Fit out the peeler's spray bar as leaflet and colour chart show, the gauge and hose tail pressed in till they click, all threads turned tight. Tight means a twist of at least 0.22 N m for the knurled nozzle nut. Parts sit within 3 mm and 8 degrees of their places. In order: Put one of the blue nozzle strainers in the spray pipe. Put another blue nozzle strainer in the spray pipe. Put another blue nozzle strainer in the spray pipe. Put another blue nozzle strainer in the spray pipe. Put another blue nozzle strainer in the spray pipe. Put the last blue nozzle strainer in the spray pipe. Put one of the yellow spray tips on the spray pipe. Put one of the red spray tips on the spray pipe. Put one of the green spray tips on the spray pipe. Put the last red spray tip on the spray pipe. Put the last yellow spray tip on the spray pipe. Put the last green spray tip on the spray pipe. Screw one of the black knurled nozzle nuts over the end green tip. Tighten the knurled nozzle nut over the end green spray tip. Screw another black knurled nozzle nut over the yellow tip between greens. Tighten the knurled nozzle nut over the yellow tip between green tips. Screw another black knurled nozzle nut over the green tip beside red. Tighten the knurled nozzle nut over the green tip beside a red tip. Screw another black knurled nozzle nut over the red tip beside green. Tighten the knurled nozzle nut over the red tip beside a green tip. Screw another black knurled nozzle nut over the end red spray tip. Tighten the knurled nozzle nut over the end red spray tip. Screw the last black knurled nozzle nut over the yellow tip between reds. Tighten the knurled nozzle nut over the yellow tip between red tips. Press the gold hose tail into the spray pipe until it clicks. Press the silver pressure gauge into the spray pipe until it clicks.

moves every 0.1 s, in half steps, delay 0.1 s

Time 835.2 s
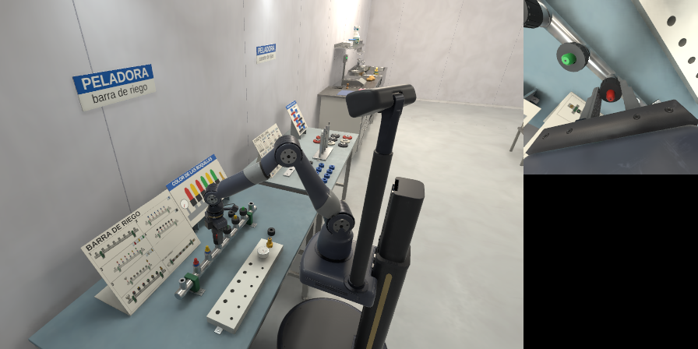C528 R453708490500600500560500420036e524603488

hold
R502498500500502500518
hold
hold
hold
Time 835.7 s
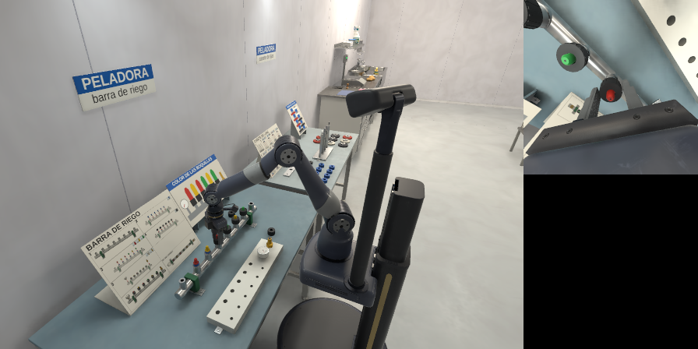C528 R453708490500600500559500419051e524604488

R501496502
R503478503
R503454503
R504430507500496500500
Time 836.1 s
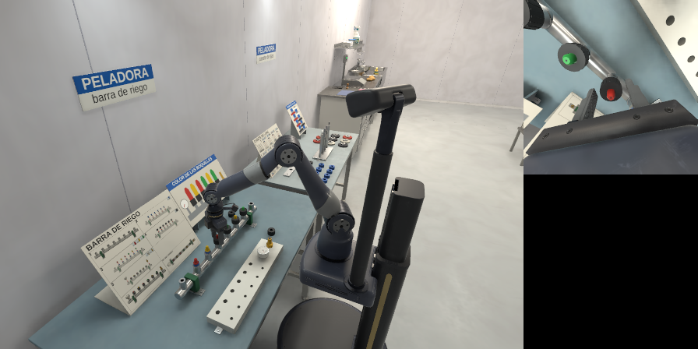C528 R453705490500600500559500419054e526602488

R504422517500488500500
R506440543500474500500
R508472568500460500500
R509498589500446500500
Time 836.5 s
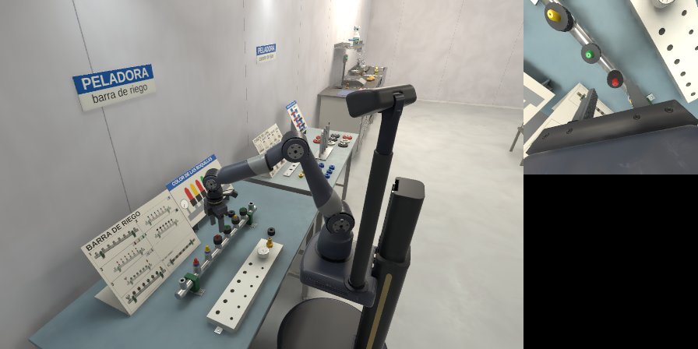C528 R454692494500600500567500426054e531599489

R511512604500436500500
R512518610502434500500
R511518612502432500500
R512518608502432500500
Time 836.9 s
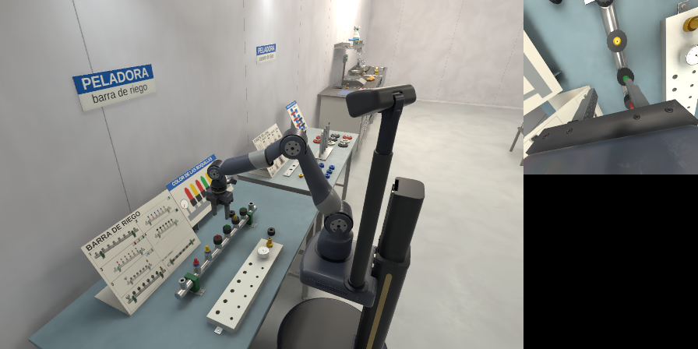C528 R456694515500600500592500461054e530600497

R512516608502432500500
R512516610502432500500
R512518608502434500500
R513524606502434500500
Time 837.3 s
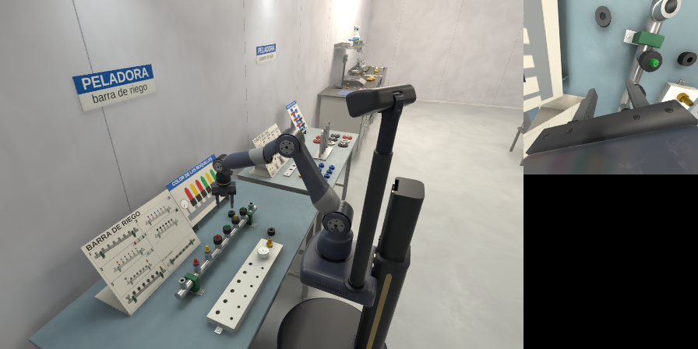C528 R458697539500600500599500511054e528604508

R511532604502434500500
R510552591502442500500
R509570572502454499500
R507578547502470499500
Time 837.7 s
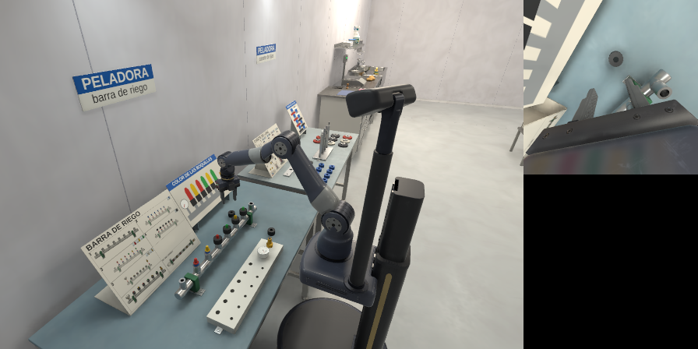C528 R460705560500600500584501554054e525611520

R503570521502486500500
R502550507
R502532500
R502516500
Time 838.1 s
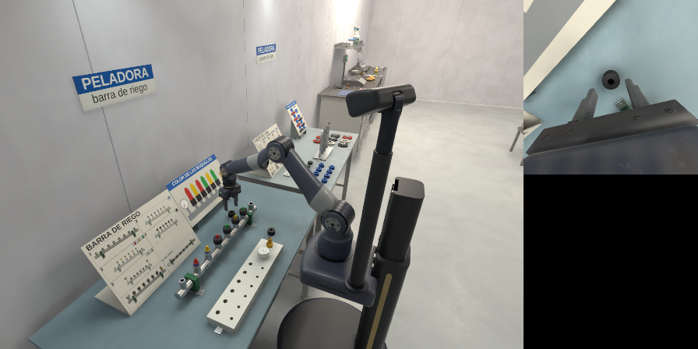C528 R461720567500600500575500566054e520618526

R502508500
R502504500
hold
hold
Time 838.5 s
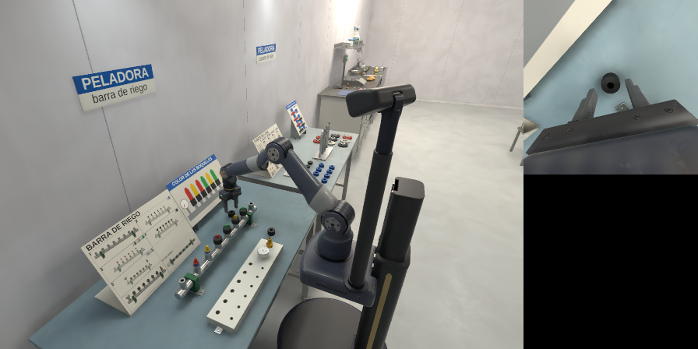C528 R461723567500600500575500566054e519620526

hold
R502498499
R502498499500498500500
R503498497
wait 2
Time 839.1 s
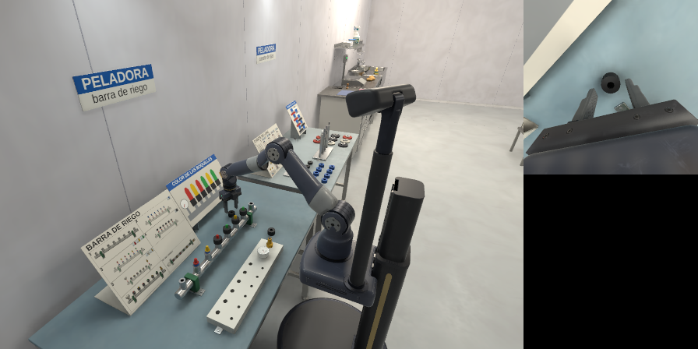C528 R461723567500600500575499566054e519620526

hold
R502512499
R502526499
R502532500
R502526500
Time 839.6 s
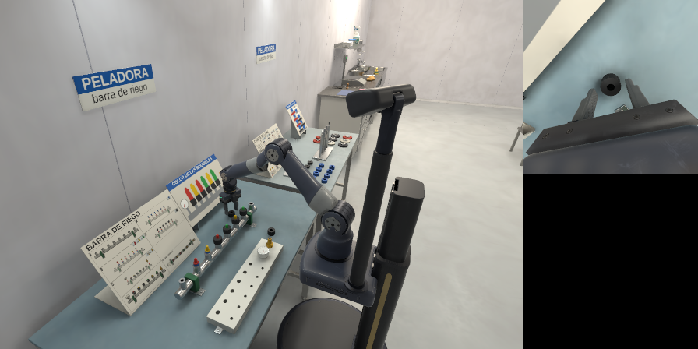C528 R461727567500600500575499566054e519621526

R502518499
R500510498500500502474
hold
R502500500
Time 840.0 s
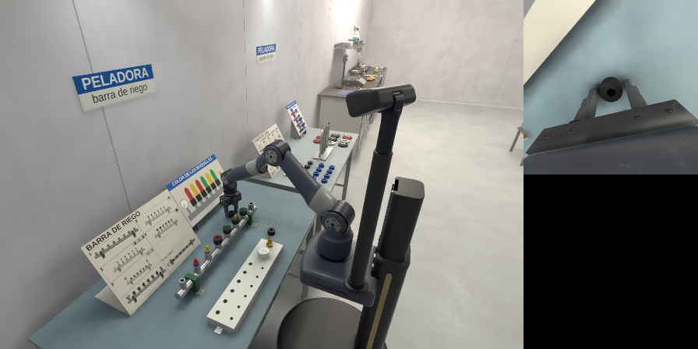C528 R461731567500600500575500566045e517623527

hold
hold
hold
R502494500
R502476499
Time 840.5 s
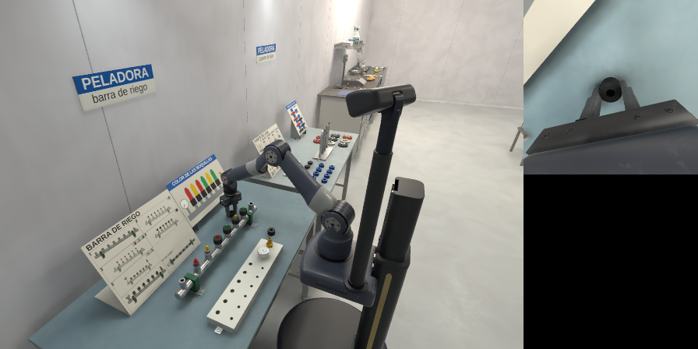C528 R461731567500600500575500566036e517623528

R501452494500496500500
R497426479500480500500
R493410461500460500500
R487418435500434498500
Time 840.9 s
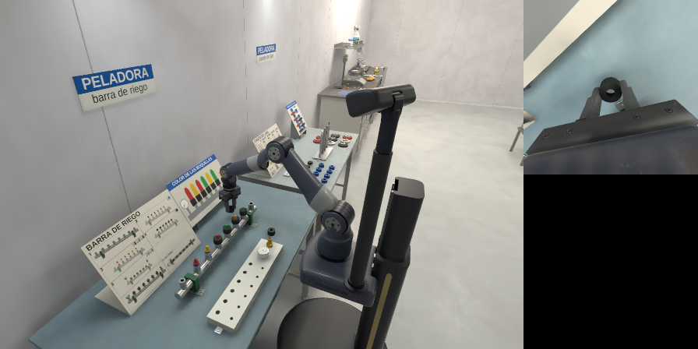C528 R460716562499600500564500577036e521615522

R484438416500414498500
R480458400500400500500
R481470396500394500500
R480474392500388500500
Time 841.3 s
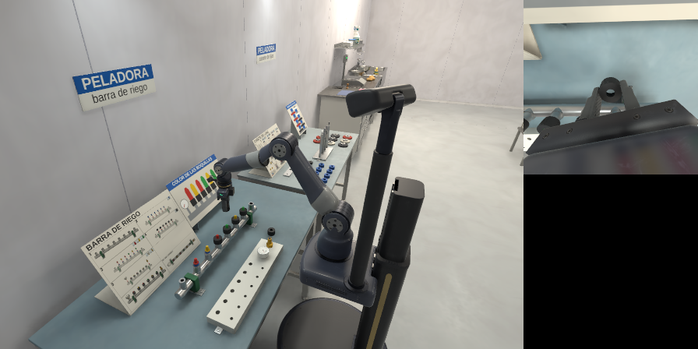C528 R456707545500600500507500600036e523610514

R479476394500390500500
R480476392500390500500
R480476392500388500500
R479474394500388500500
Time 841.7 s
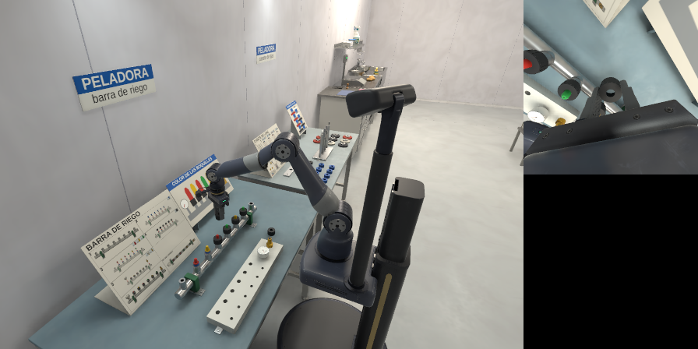C528 R451702522500600501431500573036e524606502

R478474391500388500500
R479476394500390500500
R480474392500388500500
R479476394498390500500
